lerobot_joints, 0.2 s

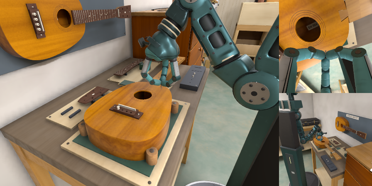R joints 62 1 138 33 -110 145, 260 -220 114, -1 0 -100, -99 13 1, 4, tips 0 -10 136, 9 5 136, -9 5 136. Torso joints 745. Base. Camera 457 192 343, -25 -83 -50, -95 30 -2
{"j1.pos": 61.8, "j2.pos": 1.0, "j3.pos": 138.2, "j4.pos": 33.1, "j5.pos": -110.2, "j6.pos": 145.4, "grip.pos": 3, "thumb_x.pos": 0.0, "thumb_y.pos": -9.8, "thumb_z.pos": 136.2, "index_x.pos": 8.6, "index_y.pos": 5.0, "index_z.pos": 135.7, "middle_x.pos": -9.2, "middle_y.pos": 5.3, "middle_z.pos": 135.6, "t1.pos": 744.6, "forward.pos": 0.0, "left.pos": 0.0, "turn_left.pos": 0.0}

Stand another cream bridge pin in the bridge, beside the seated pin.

{"j1.pos": 51.9, "j2.pos": 2.1, "j3.pos": 136.9, "j4.pos": 32.9, "j5.pos": -109.2, "j6.pos": 146.6, "grip.pos": 0, "thumb_x.pos": 0.0, "thumb_y.pos": -7.3, "thumb_z.pos": 134.8, "index_x.pos": 5.8, "index_y.pos": 2.1, "index_z.pos": 133.1, "middle_x.pos": -6.7, "middle_y.pos": 4.1, "middle_z.pos": 134.3, "t1.pos": 744.6, "forward.pos": -0.1, "left.pos": 0.0, "turn_left.pos": 0.0}
